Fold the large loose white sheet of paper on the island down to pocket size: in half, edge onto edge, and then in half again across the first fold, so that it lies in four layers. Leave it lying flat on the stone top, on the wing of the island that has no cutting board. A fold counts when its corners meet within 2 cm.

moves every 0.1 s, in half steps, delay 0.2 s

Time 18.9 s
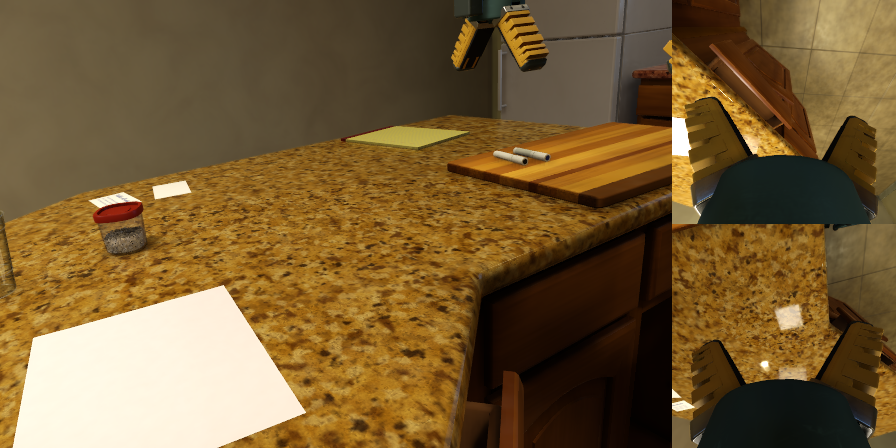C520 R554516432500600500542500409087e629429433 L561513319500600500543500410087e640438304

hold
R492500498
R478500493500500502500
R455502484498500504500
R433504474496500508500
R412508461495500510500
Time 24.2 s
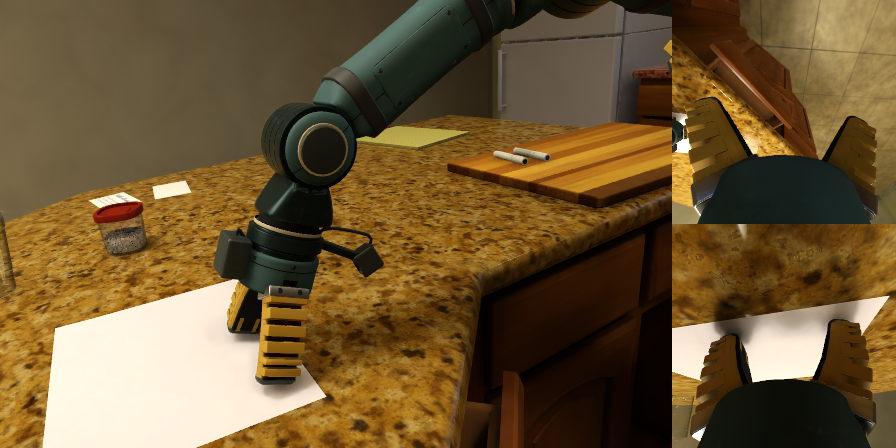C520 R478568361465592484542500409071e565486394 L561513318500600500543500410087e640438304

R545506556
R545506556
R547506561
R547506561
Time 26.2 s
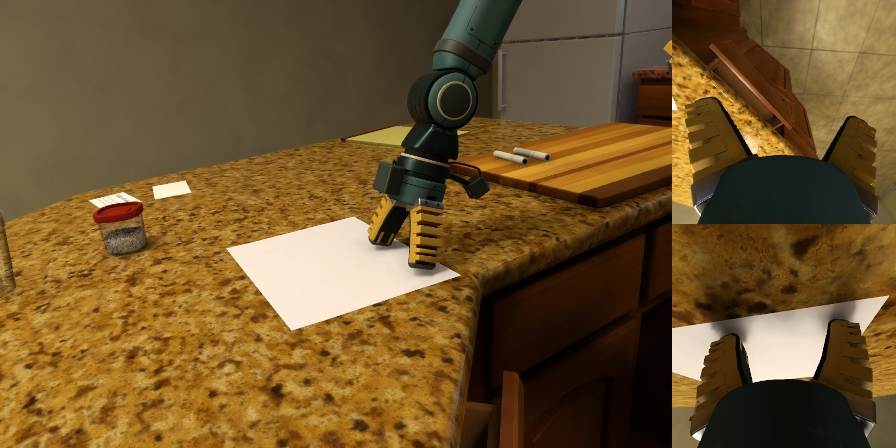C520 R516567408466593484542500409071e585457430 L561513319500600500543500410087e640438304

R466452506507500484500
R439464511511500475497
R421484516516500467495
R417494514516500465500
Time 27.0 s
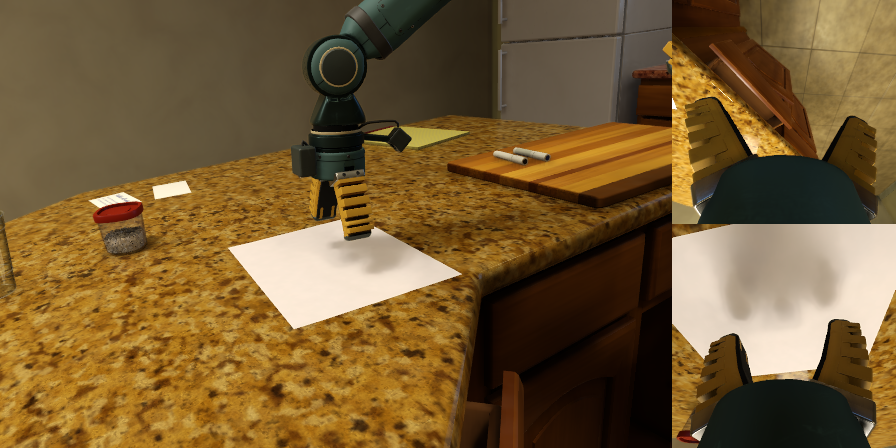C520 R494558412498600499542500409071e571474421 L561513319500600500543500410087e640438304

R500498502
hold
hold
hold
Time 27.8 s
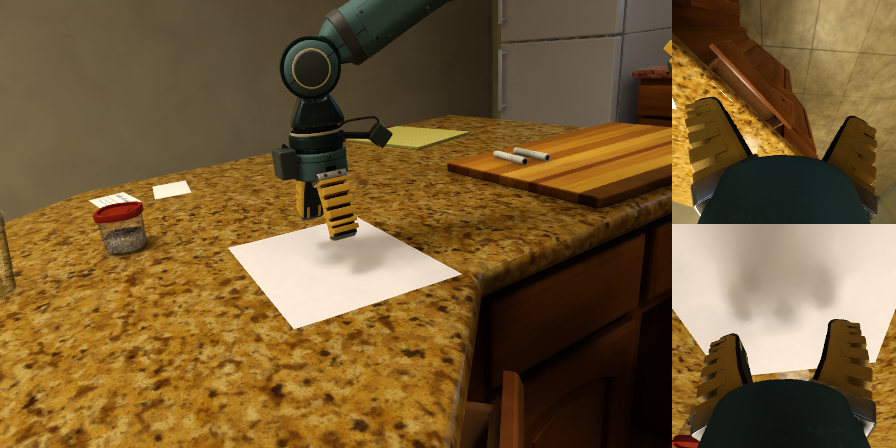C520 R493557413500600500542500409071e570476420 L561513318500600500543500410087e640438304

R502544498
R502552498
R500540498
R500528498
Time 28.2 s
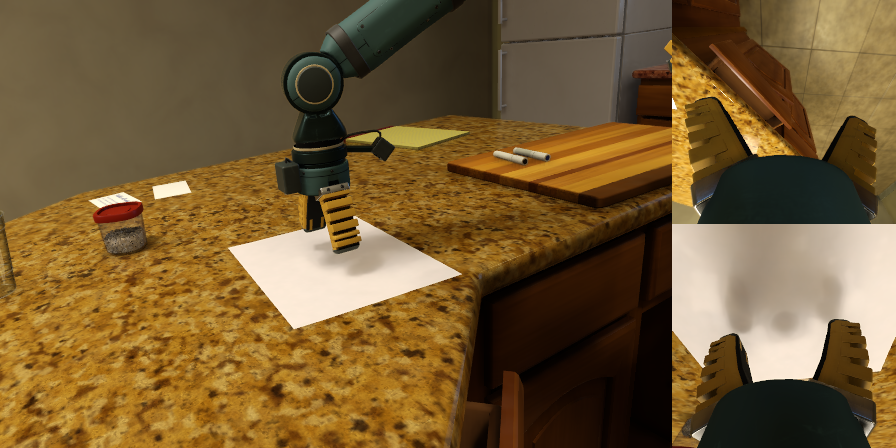C520 R493565412500600500542500409071e569479420 L561513319500600500543500410087e640438304

R500518500
R500512500
R500508500
hold
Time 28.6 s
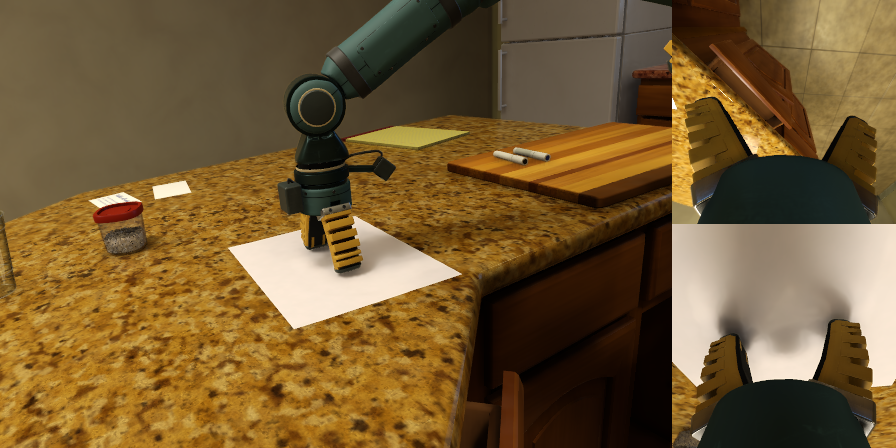C520 R493569412500600500542500409071e568481419 L561513319500600500543500410087e640438304

hold
R500506500500500500490
R500508500500500500490
R500506500500500500490
R500504500
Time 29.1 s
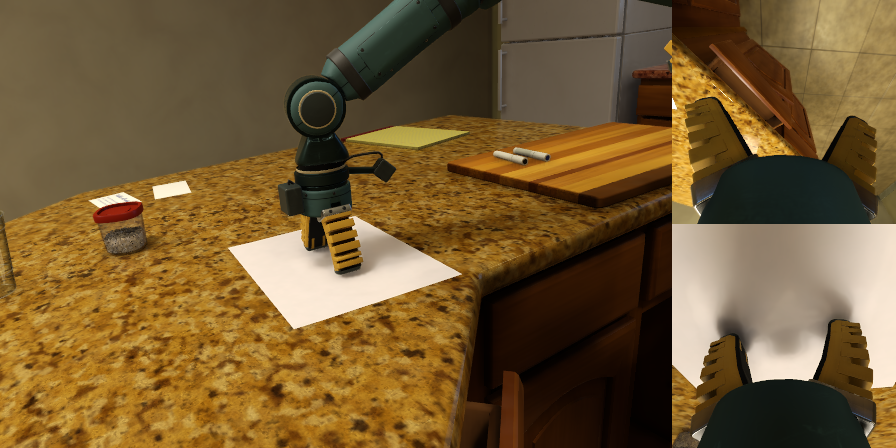C520 R493569412500600500542500409072e568481419 L561513319500600500543500410087e640438304

R500502500500500500490
R502502500500500498490
R502502500500500498490
R500502500500500500490
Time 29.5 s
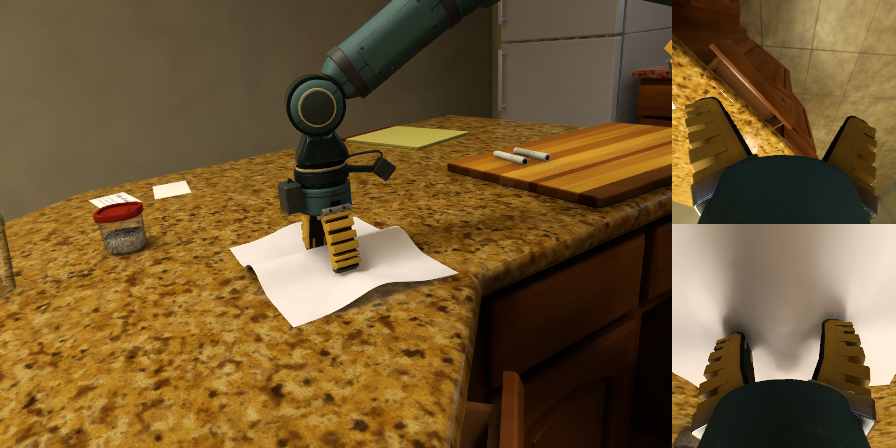C520 R493568412500600500542500409064e568481419 L561513319500600500543500410087e640438304

R500504500500500500490
R500504500500500500490
R500506500500500500490
R502506500500500500490
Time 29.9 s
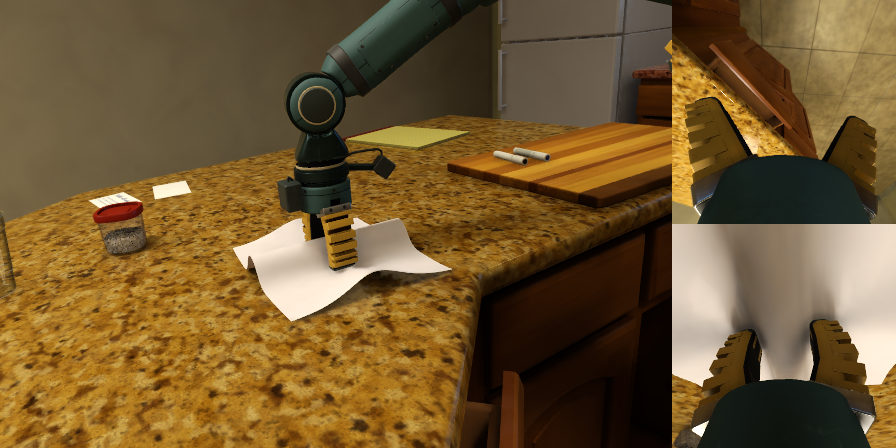C520 R493568412500600500542500409048e568481419 L561513318500600500543500410087e640438304

R502506500500500498490
hold
hold
hold
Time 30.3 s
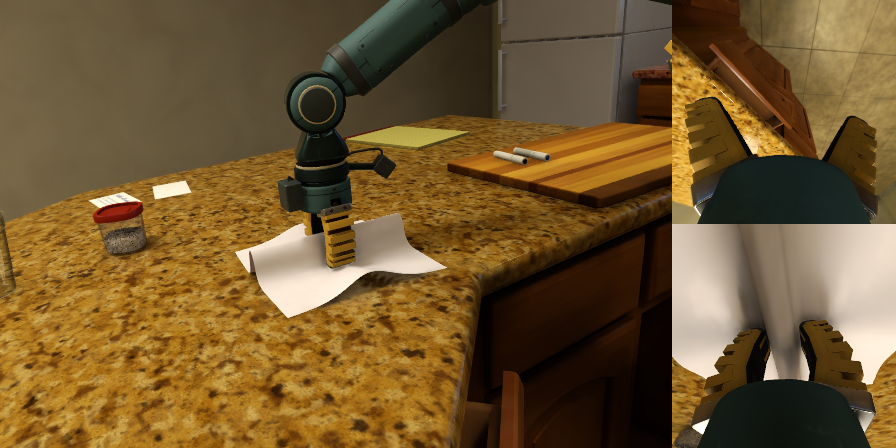C520 R493567412500600500542500409033e568481419 L561513319500600500543500410087e640438304

hold
R500506500
R500502500500500500496
R500496500
R500488500500500500490
R500480500
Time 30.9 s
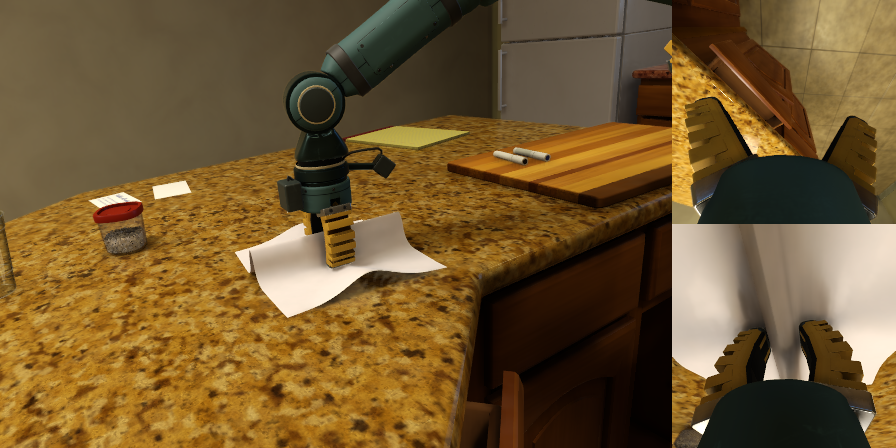C520 R493567412500600500542500409033e568481419 L561513319500600500543500410087e640438304

R500472500500500500490
R500468500500500500490
R500462500500500500492
R500458498
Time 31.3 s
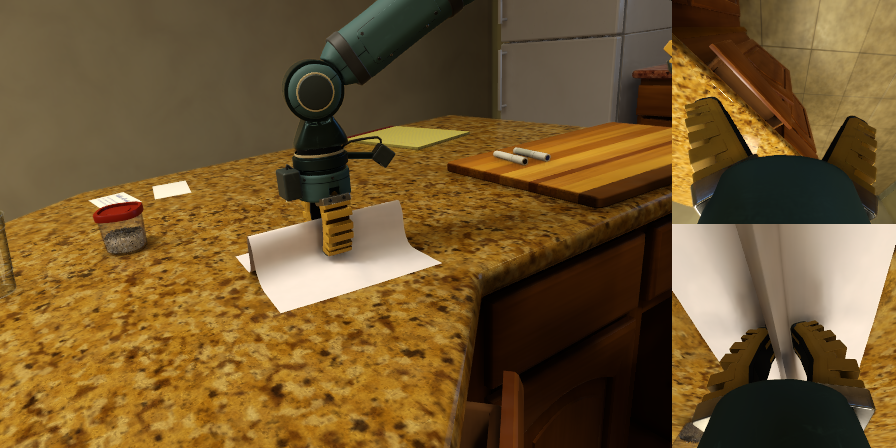C520 R493561412500600500542500409013e569478419 L561513319500600500543500410087e640438304

R500450500500500500495
R500446500500500500495
R500440500
R500434500
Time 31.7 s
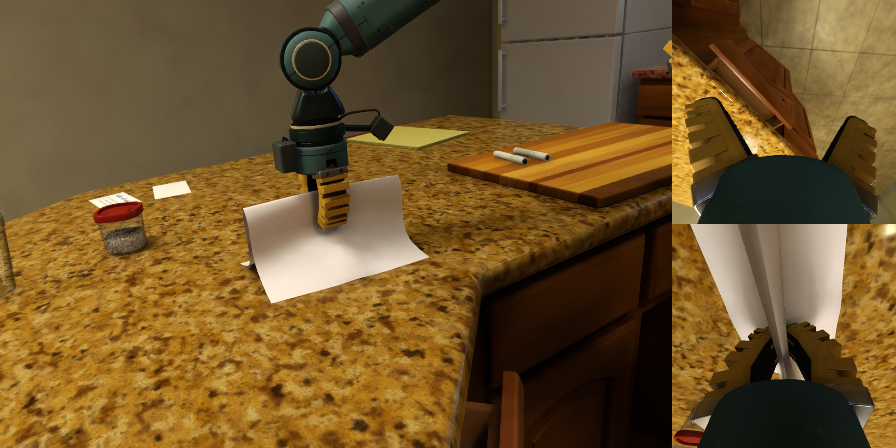C520 R493552412500600500542500409002e572473419 L561513319500600500543500410087e640438304

R500446500
R500472500
hold
R498500500
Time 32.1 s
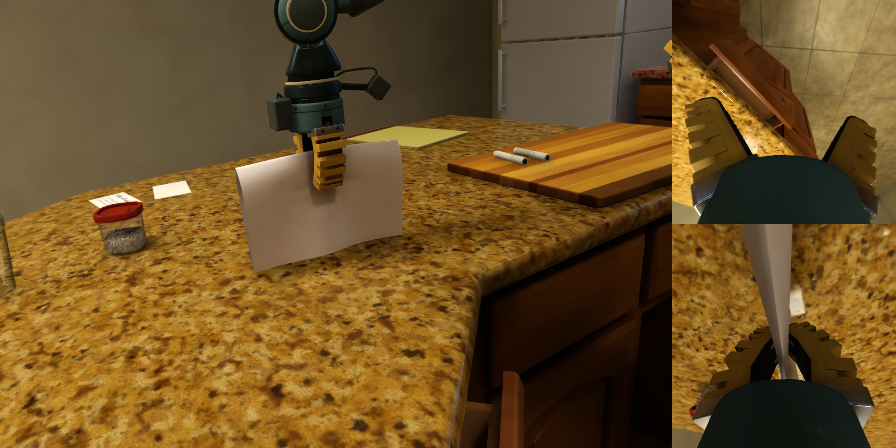C520 R493542412500600500542500409002e574468419 L561513319500600500543500410087e640438304

hold
R500502498506500502500
R504508492522500509500
R507510486535500516500
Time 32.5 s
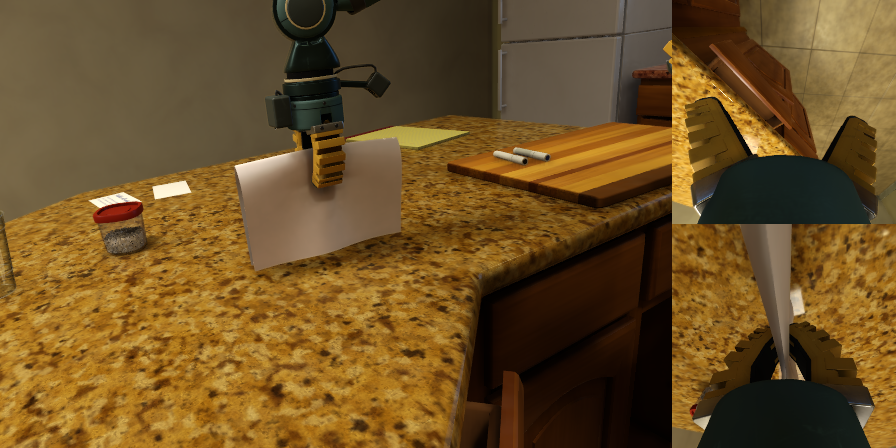C520 R493542412500600501542501409002e574468419 L561513319500600500543500410087e640438304

R509512480543500520500e515466451
R509512480543500520500
R507514482543500520500
R507516482543500518500
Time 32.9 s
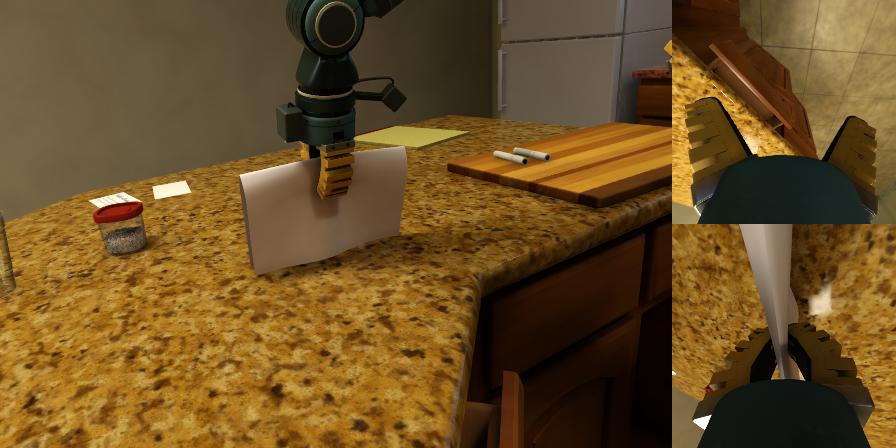C520 R495544409487595528540531414002e576462409 L561513318500600500543500410087e640438304

R509522482537500516500
R507528484529500514500
R507534488521500511500
R507538486516500507500
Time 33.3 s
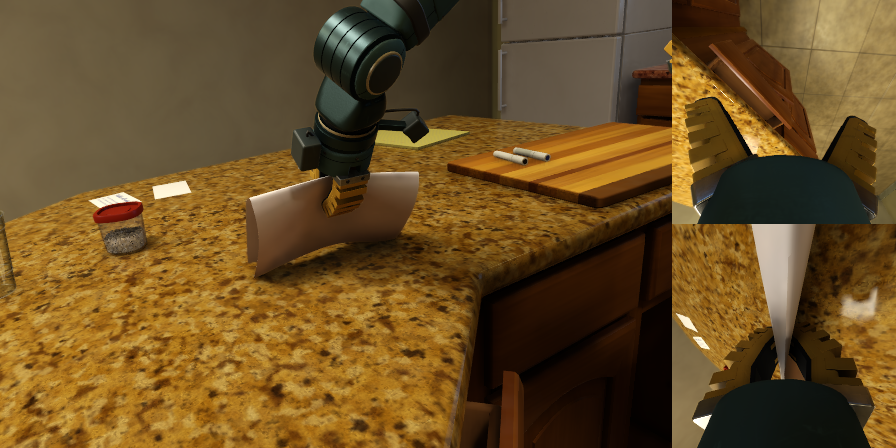C520 R496549405476582552534557425002e576462396 L561513318500600500543500410087e640438304

R507540486514500505500
R505542486514500507500
R507544488514500507500
R507540488506500502510
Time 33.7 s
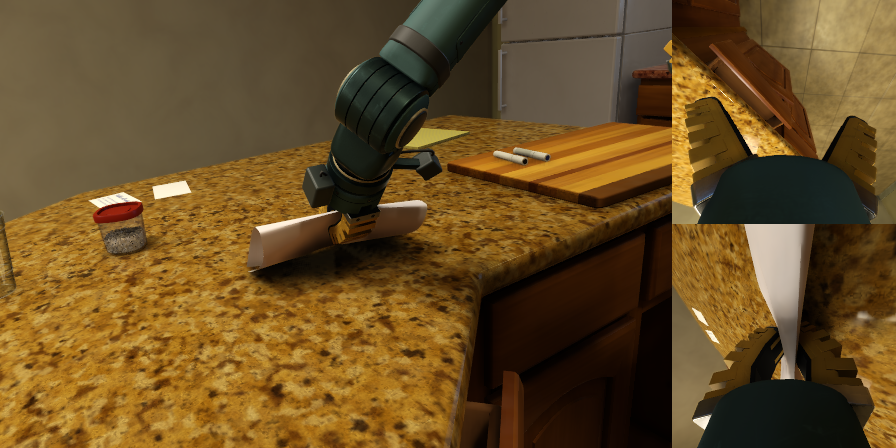C520 R497557403472575560531567432002e575467387 L561513318500600500543500410087e640438304

R505524490488500493500
R504508492471500486520
R504502494461500482500
R502506492459500482530
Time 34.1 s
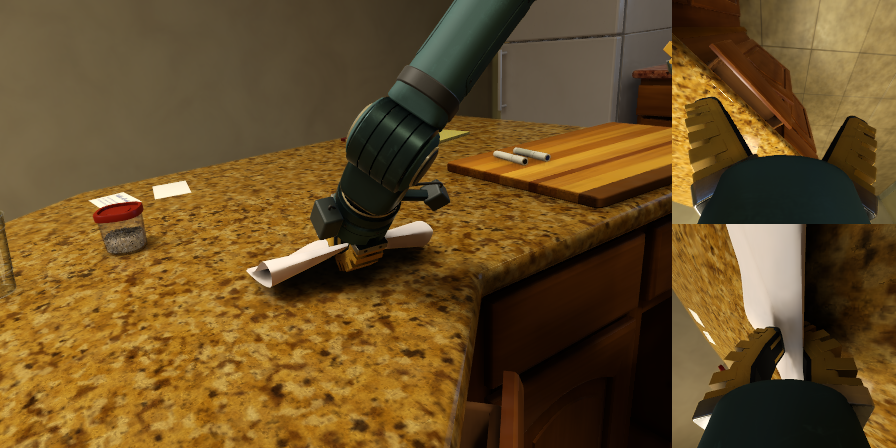C520 R498562400475579556533561428002e573469388 L561513318500600500543500410087e640438304

R503510490459500482500
R505512490459500482540
R505510490459500482540
R505512488459500482540
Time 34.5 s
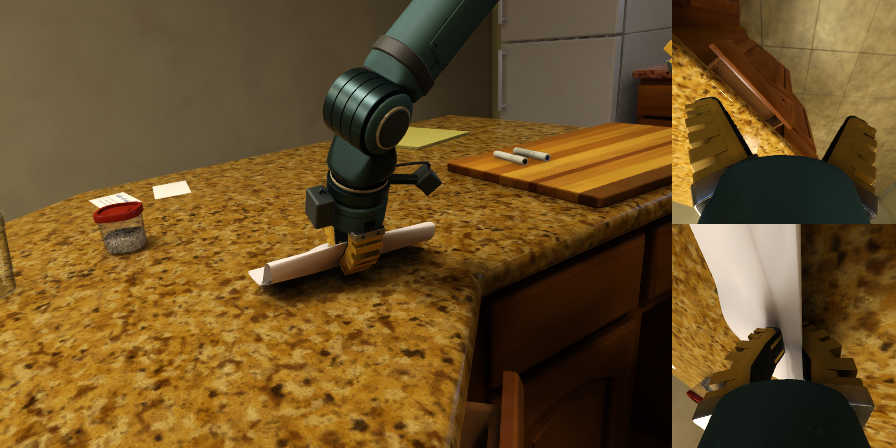C520 R499564398486594530539533414019e572469402 L561513318500600500543500410087e640438304

R507518484461500482517
R509518482461500482507
R507508486463500482500
R504498492463500484500
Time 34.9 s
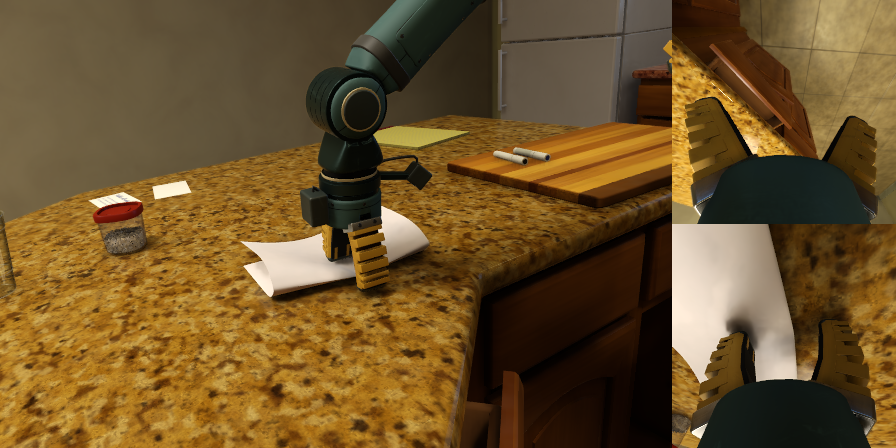C520 R501567395499600503542503409067e570474414 L561513319500600500543500410087e640438304

R500492498463500484500
R498490506465500484488
R493492516465500482500
R491494522467500484479
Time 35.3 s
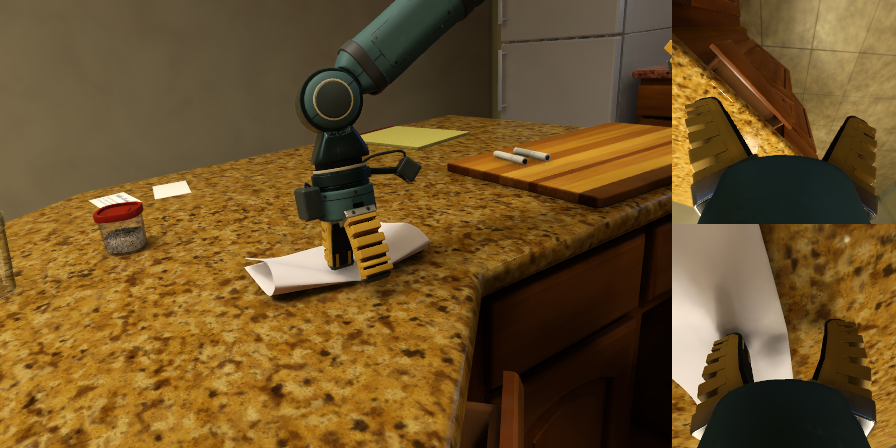C520 R501565395510597477540475412068e569480423 L561513319500600500543500410087e640438304

R491498524473500487500
R493502518480498491477
R493502514490500495500
R495502510
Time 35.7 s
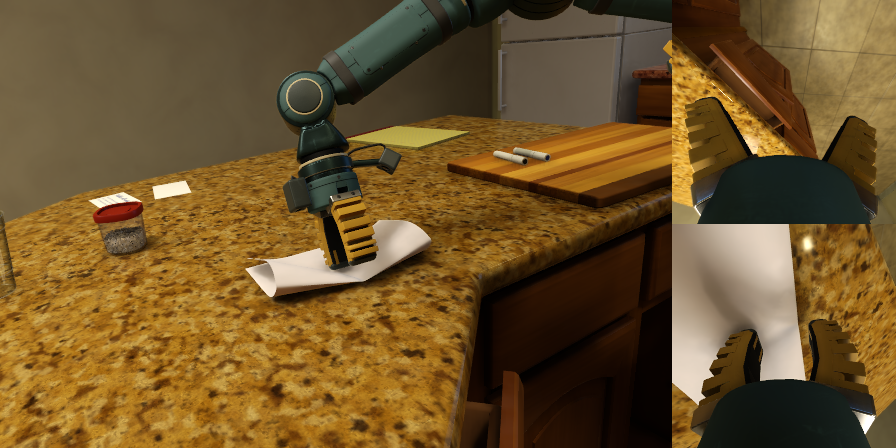C520 R499564399519589459538455419038e567489429 L561513319500600500543500410087e640438304

R498504508506500502500
R500506502514500507500
R502510496523500511500
R504512492531500514500
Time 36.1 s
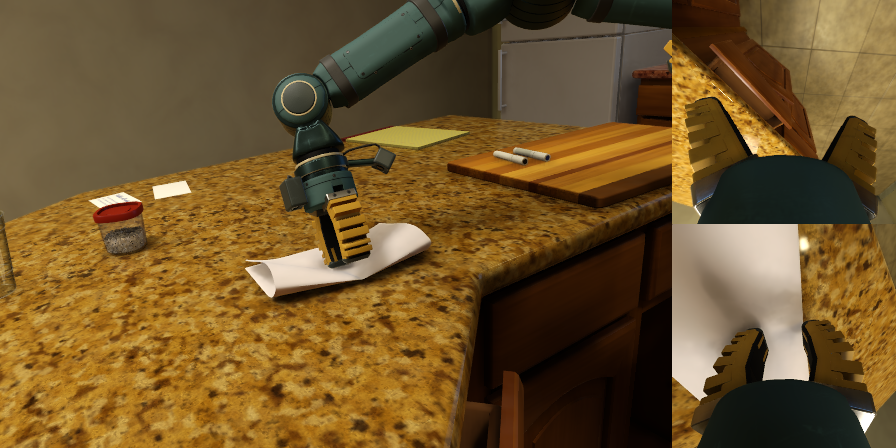C520 R498565400517591462538458418037e568489429 L561513319500600500543500410087e640438304

R505514490537500516500
R505516490539500516505
R505516490537500516500
R505516490529500514509
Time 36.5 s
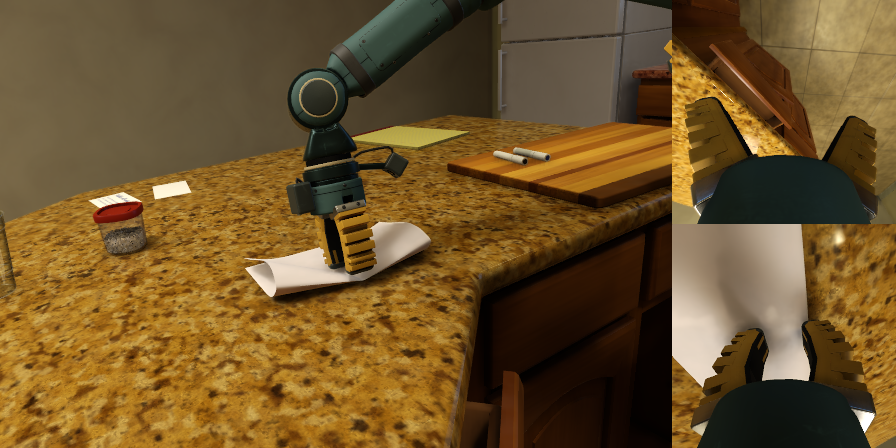C520 R499566399507599485541484410037e569479422 L561513319500600500543500410087e640438304

R505514490520500509500
R504506492512500505513
R502490498
R500468500500502500500e508484506
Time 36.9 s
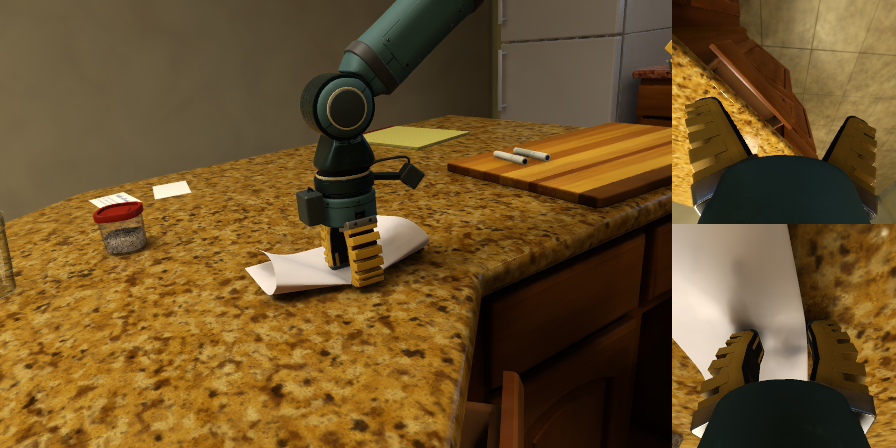C520 R500568397499600502542502409052e570475415 L561513318500600500543500410087e640438304

R500440500500508500500e516472509
R502430496500520500500
R503444490500542500500
R505468490498564500497
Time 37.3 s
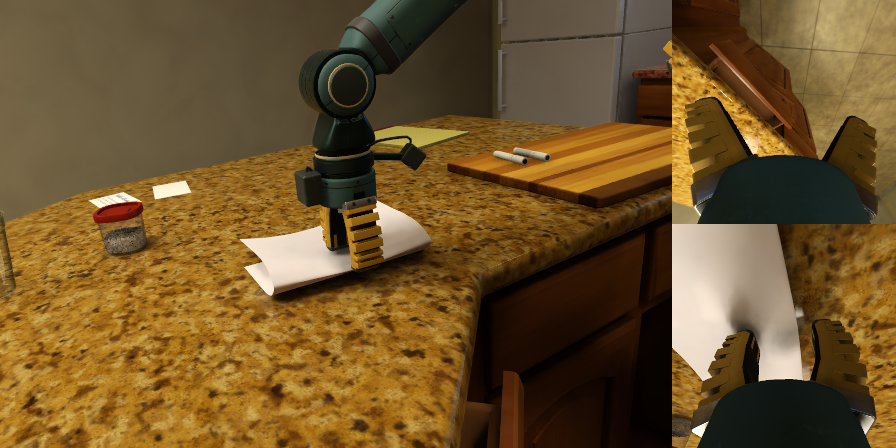C520 R500556397499600502532502405053e573469415 L561513318500600500543500410087e640438304

R505484488498578500500
R505490488500582500500
R505492486500586500500
R507492484498588500500
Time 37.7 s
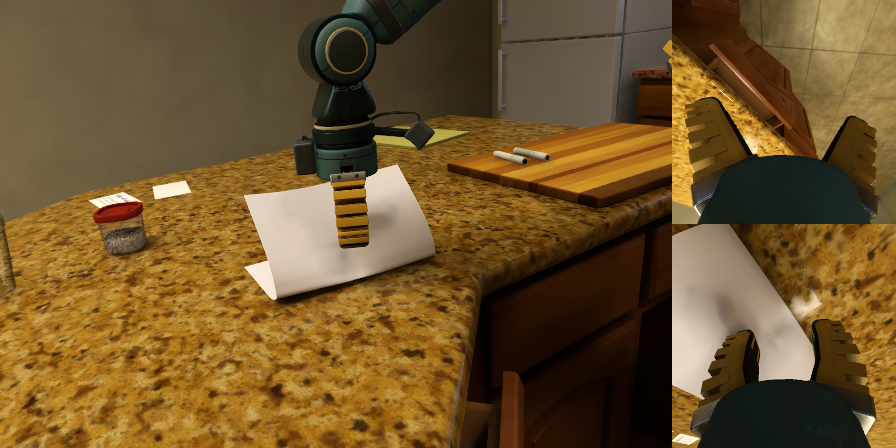C520 R501553395500600501485501401051e574465411 L561513319500600500543500410087e640438304

R507492486498588500500
R507494486500588500497
R507494486500588500500
R505494488500574500500
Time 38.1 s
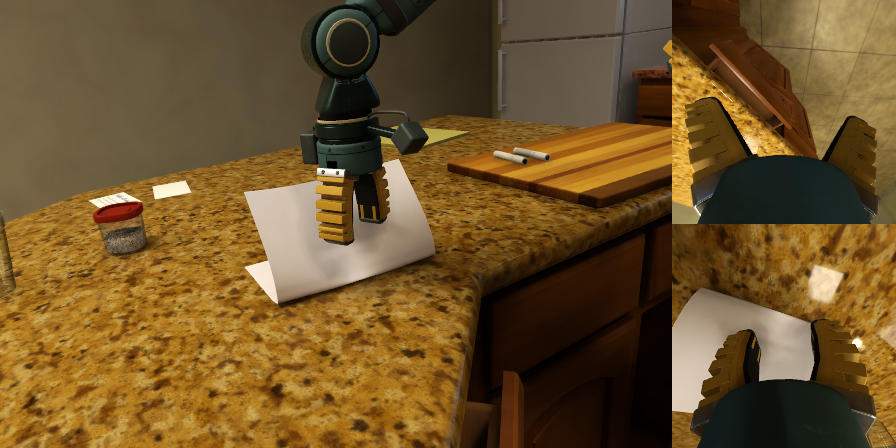C520 R502551392500600500429500429050e576463406 L561513319500600500543500410087e640438304

R502496494500546500500
hold
hold
hold
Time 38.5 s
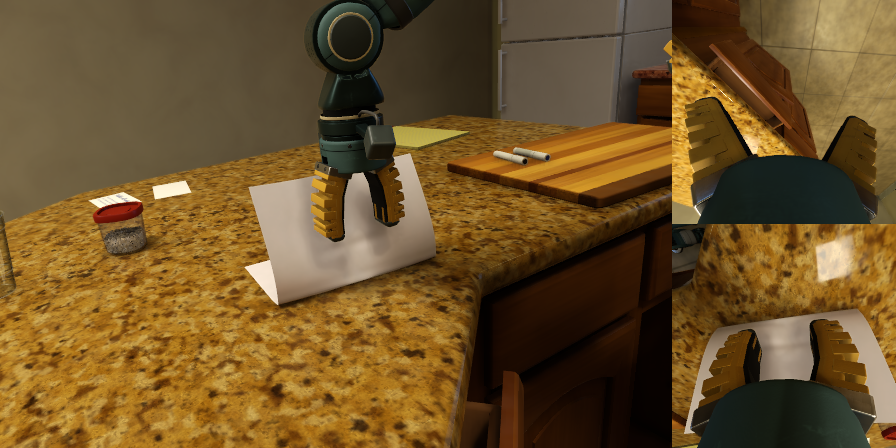C520 R503550390500600500409500458050e576462403 L561513319500600500543500410087e640438304

R499524510
R499550518
R499560518
R498554508
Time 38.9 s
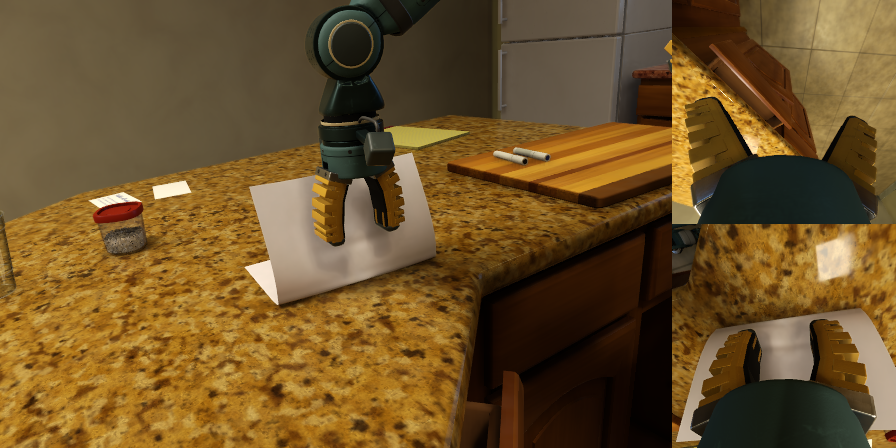C520 R503557392500600500409501458050e575464403 L561513319500600500543500410087e640438304

R498544504
R498536506
R495532510
R498528508
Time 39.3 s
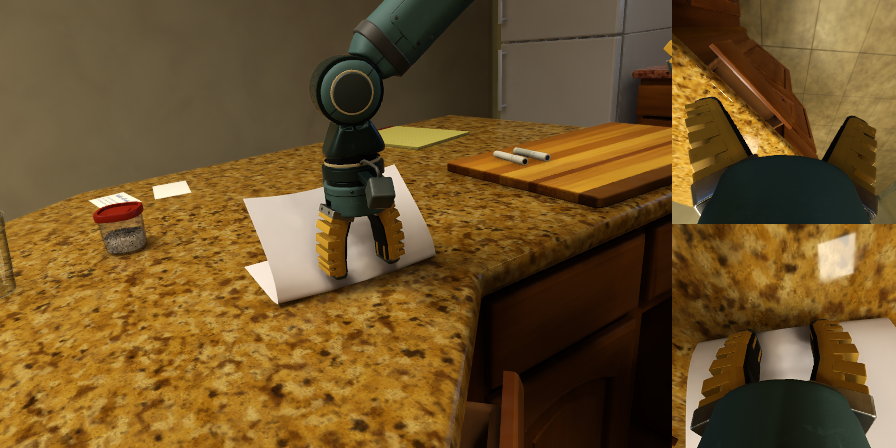C520 R503565394500600500409501458050e572469403 L561513318500600500543500410087e640438304

R500518504
R500512502500500500497
R500512502
R500508502500500500510
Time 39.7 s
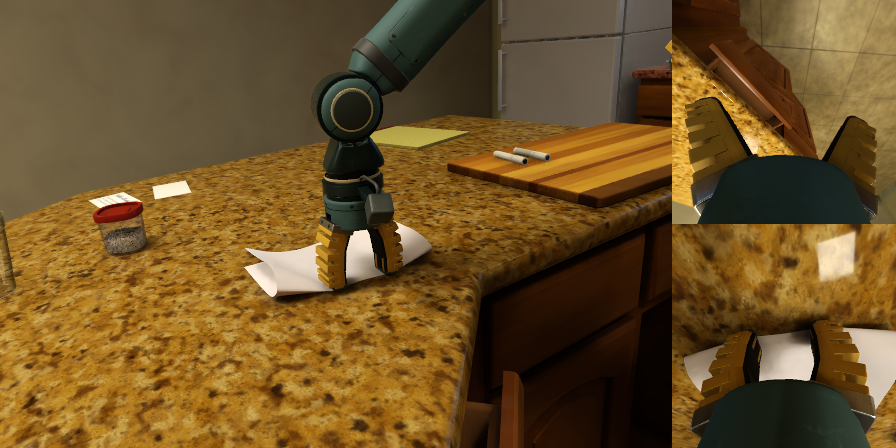C520 R502568394500600500409500458050e571471404 L561513318500600500543500410087e640438304

R500492502
R496474500
R477456487
R455452474500500500490
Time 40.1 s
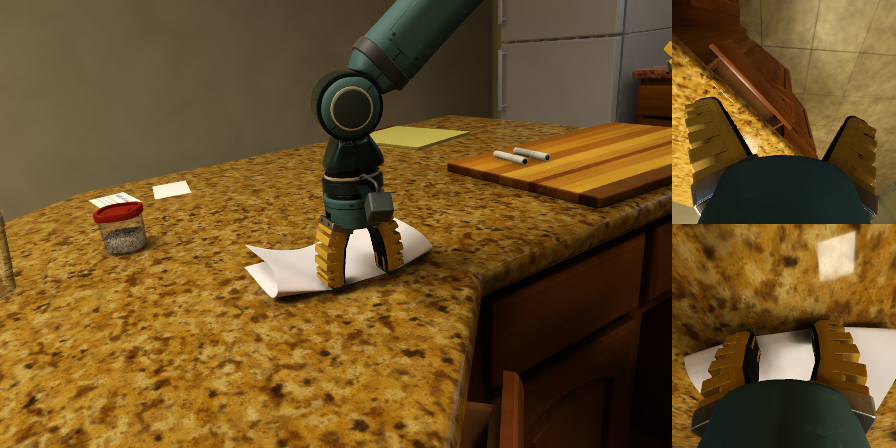C520 R502566395500600500409500458062e572470404 L561513319500600500543500410087e640438304

R440482465
R438516465
R461538478
R484542491
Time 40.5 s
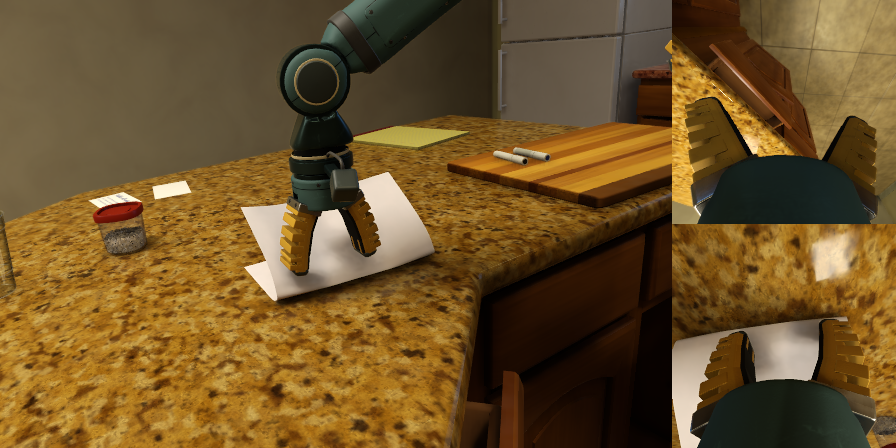C520 R491561388500600500409501458054e568479399 L561513319500600500543500410087e640438304

R500532500
R502524500
R500514500
R500512500
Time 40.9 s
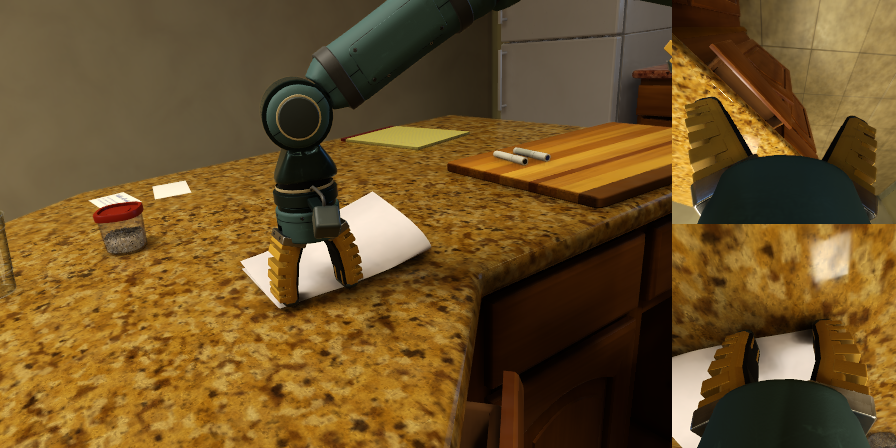C520 R489568387500600500409500458054e565485398 L561513319500600500543500410087e640438304

hold
R500510500498500500503
R500494500
R506474502
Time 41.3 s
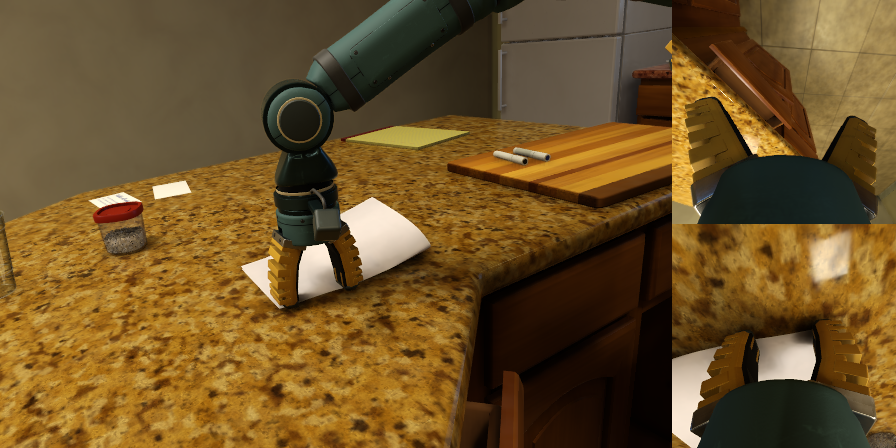C520 R489568387500600500409500458054e565485398 L561513319500600500543500410087e640438304

R529456514500500500503e523438521
R561448529
R584464540
R594486543
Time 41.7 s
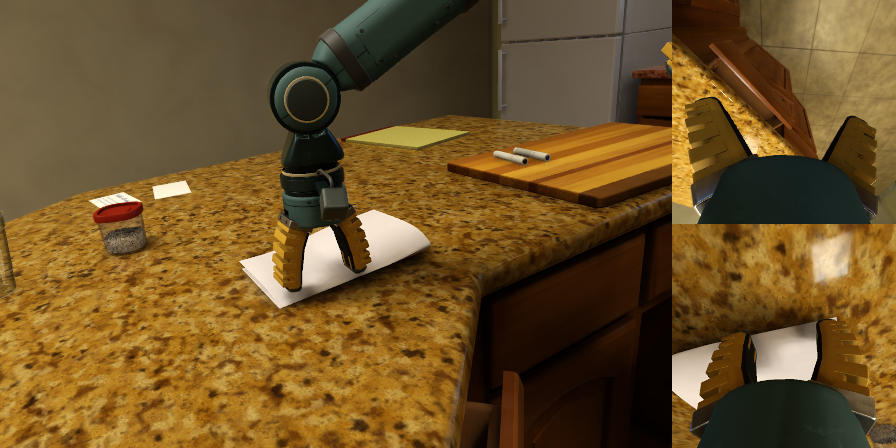C520 R495561390500600500409500458059e570473402 L561513318500600500543500410087e640438304

R590510541
R580528536
R549540523
R518542509
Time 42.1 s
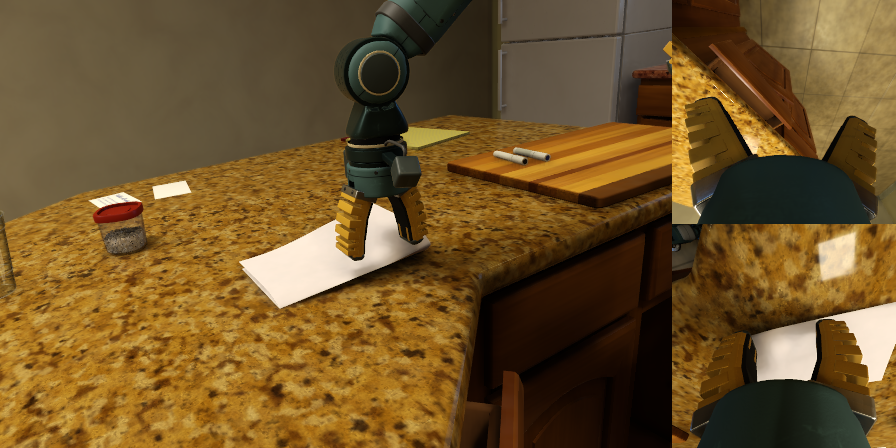C520 R514561398499600500409499458058e578459408 L561513319500600500543500410087e640438304

R502536500
R498524500
R500514500500500500497
R500512500
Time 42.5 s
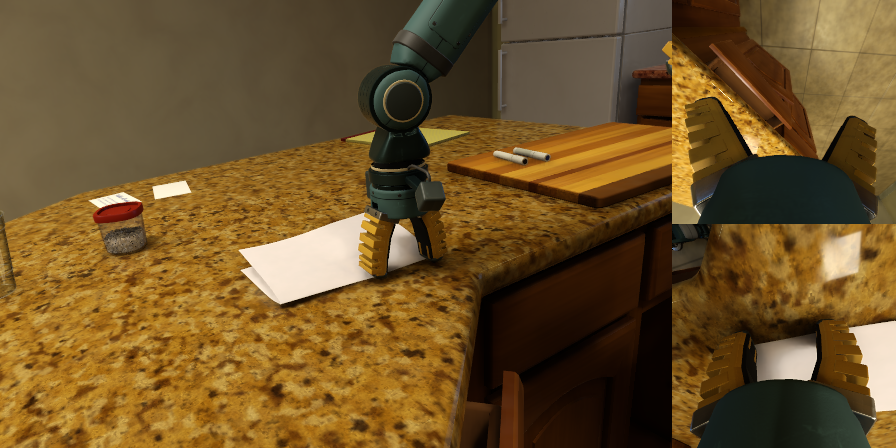C520 R516568400500600500409500458058e577461408 L561513319500600500543500410087e640438304

R500512500
R500510500500500500510
R500498500
R496482500498500498513
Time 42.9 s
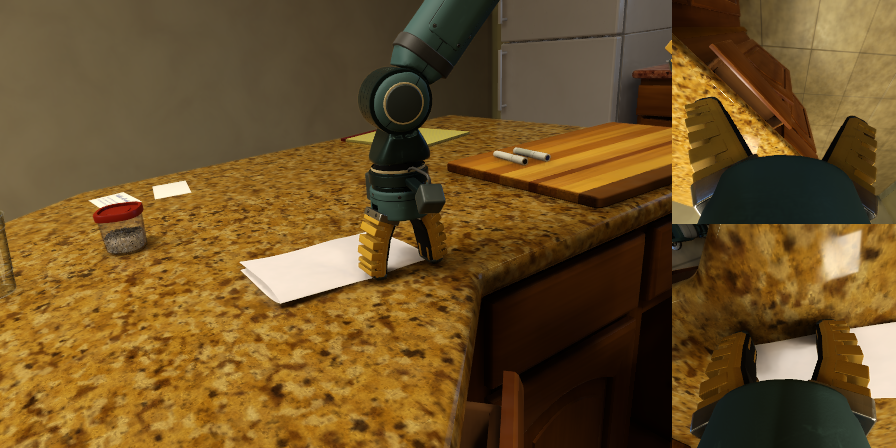C520 R516568400500600501409500458058e577461408 L561513318500600500543500410087e640438304

R472464501
R448456503500500500514
R426460504
R420470506
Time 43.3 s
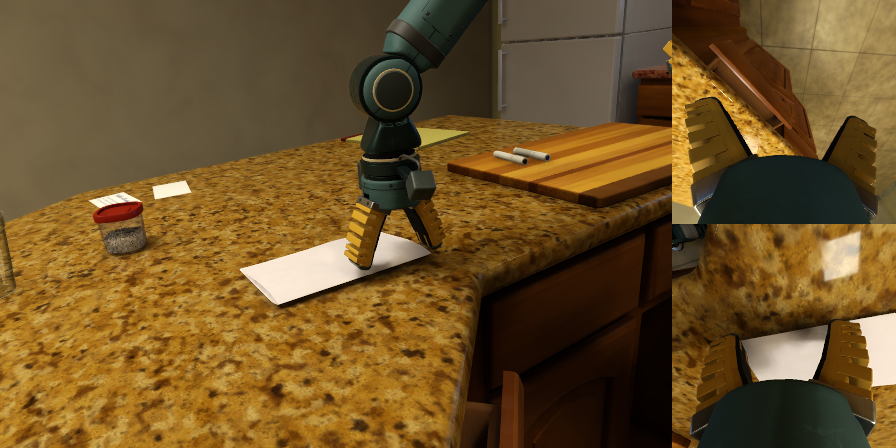C520 R509561400500600500409500458085e577461408 L561513319500600500543500410087e640438304

R446484505
hold
hold
R500500498
